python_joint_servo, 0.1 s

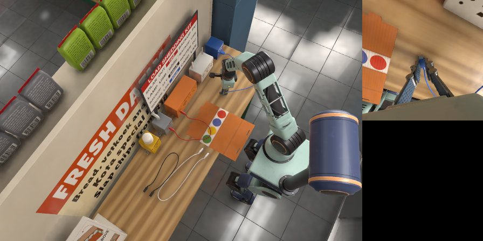R joints 17 37 -15 115 19 30 -83, 419 -213 22, 1 0 -100, 61 -79 1, 15. Torso joints 394. Base. Camera 166 489 1451, 24 -27 -93, -85 -52 -7
arm.servo_j([0.288, 0.647, -0.261, 2.001, 0.332, 0.522, -1.448])
arm.gripper.move(0.015)
torso.move(0.394)
base.move(0.000, 0.000, 0.000)

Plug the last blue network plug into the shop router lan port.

arm.servo_j([0.287, 0.647, -0.264, 1.997, 0.329, 0.529, -1.445])
arm.gripper.move(0.008)
